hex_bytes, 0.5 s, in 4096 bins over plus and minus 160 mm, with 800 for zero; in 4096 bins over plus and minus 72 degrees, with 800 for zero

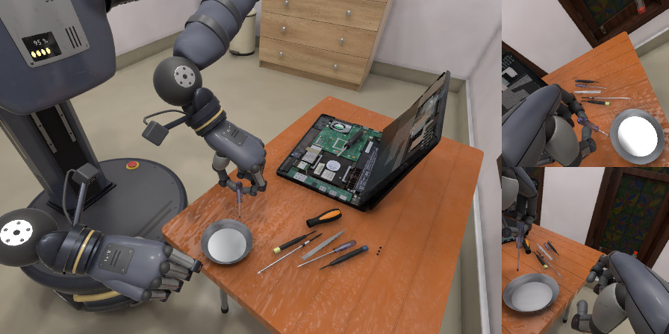R -93 429 225, 50 82 27, 84 -39 -39, 17, tips 17 24 106, 17 69 107, 7 43 74, -10 40 66, -21 39 60. L -4 384 347, 4 100 -2, -94 5 33, 1, tips 18 -34 106, 19 -55 109, 7 -45 62, -10 -43 56, -22 -42 51. Camera 1003, 2 68 74, 100 -3 0

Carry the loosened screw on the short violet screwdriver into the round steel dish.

800800800800800800D118008008008008008008008008008008008008008008009B18708077F68169DCFFF800800800800800800800800800800800800800800800
